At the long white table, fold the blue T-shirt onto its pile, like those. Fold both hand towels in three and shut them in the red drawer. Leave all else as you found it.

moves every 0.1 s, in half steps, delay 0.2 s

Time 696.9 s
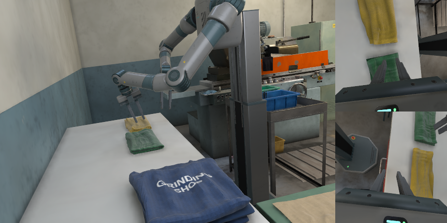C512 R490592680488590458404479483040e505492783 L452589613525595518594472520034e510531560

R522510497494500506500e530518507
R522512497e553530512
R522512499496502506500e573540515
R522518501496502506500e587548513
R522522501496502508500e592552508
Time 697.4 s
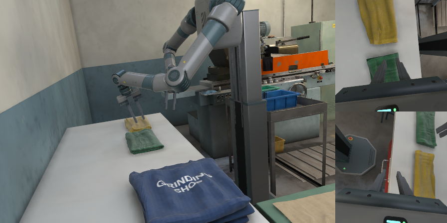C512 R495595679484588455405474484040e513497784 L451589613525595518594472520034e510531560

R520524501e594552504
R520524499498502506500e596550500
R522530501498502508500e602550496
R524544501496502510500e618558487
R526556503496502510500e627562479
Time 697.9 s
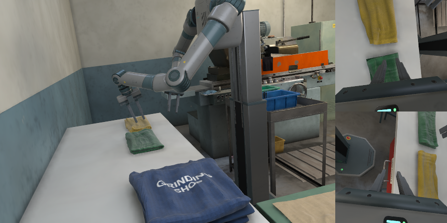C512 R499599680480586454406470485040e533507786 L452589613525595518594472520034e510531560

R524558503496502510500e617556473
R520550503498502508500e593544472
R512534502e557528480
Re528516489
hold
